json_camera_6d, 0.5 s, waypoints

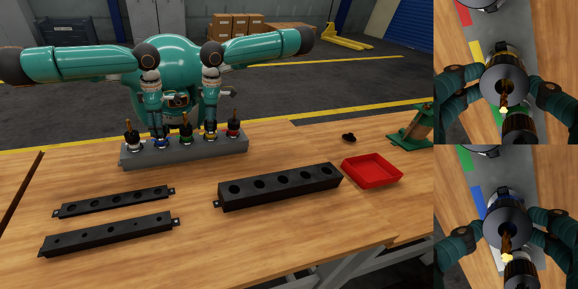R -196 -53 719, -3 77 63, 10 63 -77, 38, tips 0 -27 145, 12 28 146, -12 27 146. L -22 -77 758, -4 77 64, -1 64 -77, 37, tips 0 28 145, 12 -27 146, -12 -27 146. Base. Camera 549, 3 -78 -63
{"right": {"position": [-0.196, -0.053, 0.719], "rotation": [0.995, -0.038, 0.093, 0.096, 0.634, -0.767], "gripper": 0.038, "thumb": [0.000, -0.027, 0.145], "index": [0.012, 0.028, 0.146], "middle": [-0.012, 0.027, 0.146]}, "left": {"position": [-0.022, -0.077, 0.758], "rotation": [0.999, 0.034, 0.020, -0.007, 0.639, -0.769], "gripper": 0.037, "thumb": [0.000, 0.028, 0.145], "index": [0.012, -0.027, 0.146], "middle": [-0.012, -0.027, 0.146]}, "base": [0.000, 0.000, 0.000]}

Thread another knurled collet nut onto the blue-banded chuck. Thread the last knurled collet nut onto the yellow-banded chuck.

{"right": {"position": [-0.196, -0.051, 0.721], "rotation": [0.958, 0.202, -0.204, -0.286, 0.601, -0.747], "gripper": 0.023, "thumb": [0.000, 0.003, 0.133], "index": [0.012, 0.004, 0.139], "middle": [-0.012, 0.003, 0.139]}, "left": {"position": [-0.022, -0.075, 0.760], "rotation": [0.923, 0.271, -0.274, -0.383, 0.581, -0.718], "gripper": 0.023, "thumb": [0.000, -0.002, 0.133], "index": [0.012, -0.003, 0.138], "middle": [-0.012, -0.003, 0.138]}, "base": [0.000, 0.000, 0.000]}
